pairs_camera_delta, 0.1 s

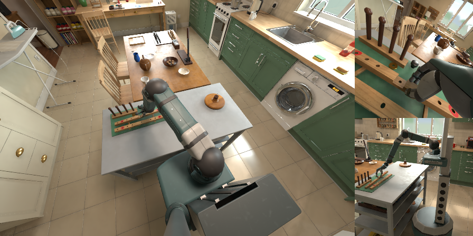R -296 -35 1037, -22 60 77, -34 -79 51, 21, tips 15 29 124, 21 63 124, 3 67 126. Base. Head -22 57. Camera 907, 0 -54 -84

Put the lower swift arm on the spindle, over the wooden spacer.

position x=+30 y=-13 z=-6 rotation rx=+0.0 ry=+1.4 rz=+2.2 grip=-15 thumb thumb_x=+1 thumb_y=+27 thumb_z=-9 index index_x=-1 index_y=-15 index_z=-6 middle middle_x=+1 middle_y=-14 middle_z=-5 | base forward=+0 left=+0 turn_left=+0.0 | head pan=+0.1 tilt=+0.0
